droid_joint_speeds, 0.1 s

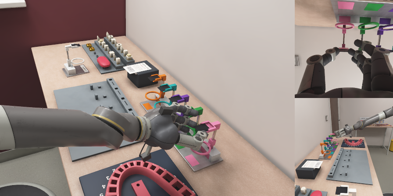R joints 58 96 66 94 -39 -6 -144, 814 33 1002, 78 52 -35, -55 83 1, 25, tips 0 -26 176, 30 39 178, 0 23 178, -30 39 178. Torso joints 929. Base. Camera 722 -516 1463, -8 83 -56, 99 12 4

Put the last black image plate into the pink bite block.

[-0.01, -0.02, -0.01, 0.01, 0.02, -0.02, 0.01, 0.93, 0.000, 0.000, 0.000, 0.000, 0.000, 0.000, 0.000, 0.000, 0.000, 0.000, 0.000, 0.000, 0.000, 0.000, 0.000, 0.00]
